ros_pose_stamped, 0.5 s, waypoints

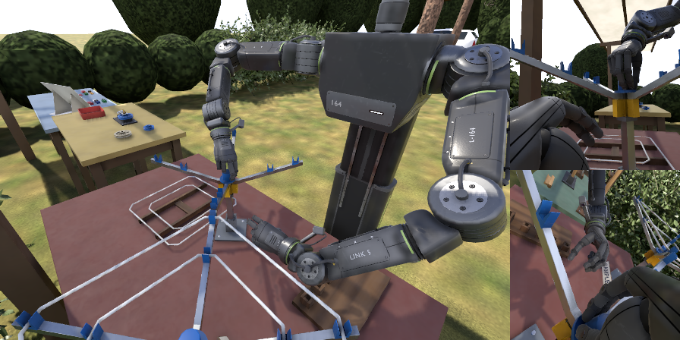R 392 -232 244, -1 1 -100, 42 91 1, 8, tips 17 31 102, 19 48 104, 8 56 104, -8 35 48, -19 35 44. L 420 -64 162, -40 -75 -53, -53 66 -53, 40, tips 12 -13 105, 20 -66 105, 5 -65 105, -9 -34 55, -18 -33 50. Base. Camera 774 274 641, -59 -62 -52, -72 69 1
right_pose: {position: {x: 0.3924, y: -0.2323, z: 0.2438}, orientation: {x: -0.217, y: -0.976, z: -0.005, w: 0.008}}
right_gripper: {position: 0.0085}
right_thumb: {thumb_x: 0.0170, thumb_y: 0.0309, thumb_z: 0.1021}
right_index: {index_x: 0.0189, index_y: 0.0475, index_z: 0.1036}
right_middle: {middle_x: 0.0081, middle_y: 0.0564, middle_z: 0.1040}
right_ring: {ring_x: -0.0085, ring_y: 0.0354, ring_z: 0.0480}
right_little: {little_x: -0.0185, little_y: 0.0349, little_z: 0.0436}
left_pose: {position: {x: 0.4202, y: -0.0642, z: 0.1615}, orientation: {x: 0.173, y: -0.858, z: 0.372, w: 0.310}}
left_gripper: {position: 0.0404}
left_thumb: {thumb_x: 0.0123, thumb_y: -0.0126, thumb_z: 0.1048}
left_index: {index_x: 0.0200, index_y: -0.0657, index_z: 0.1052}
left_middle: {middle_x: 0.0054, middle_y: -0.0655, middle_z: 0.1054}
left_ring: {ring_x: -0.0085, ring_y: -0.0340, ring_z: 0.0554}
left_little: {little_x: -0.0184, little_y: -0.0329, little_z: 0.0499}
base: {forward: 0.0000, left: 0.0000, turn_left: 0.000}

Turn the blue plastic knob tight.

right_pose: {position: {x: 0.4005, y: -0.2387, z: 0.2645}, orientation: {x: -0.217, y: -0.976, z: 0.000, w: 0.005}}
right_gripper: {position: 0.0404}
right_thumb: {thumb_x: 0.0119, thumb_y: 0.0128, thumb_z: 0.1044}
right_index: {index_x: 0.0202, index_y: 0.0649, index_z: 0.1054}
right_middle: {middle_x: 0.0050, middle_y: 0.0647, middle_z: 0.1051}
right_ring: {ring_x: -0.0085, ring_y: 0.0334, ring_z: 0.0550}
right_little: {little_x: -0.0181, little_y: 0.0329, little_z: 0.0479}
left_pose: {position: {x: 0.4233, y: -0.0667, z: 0.1599}, orientation: {x: 0.174, y: -0.858, z: 0.371, w: 0.311}}
left_thumb: {thumb_x: 0.0130, thumb_y: -0.0123, thumb_z: 0.1049}
left_index: {index_x: 0.0195, index_y: -0.0664, index_z: 0.1054}
left_ring: {ring_x: -0.0085, ring_y: -0.0341, ring_z: 0.0552}
left_little: {little_x: -0.0179, little_y: -0.0328, little_z: 0.0492}
base: {forward: 0.0003, left: -0.0002, turn_left: 0.000}
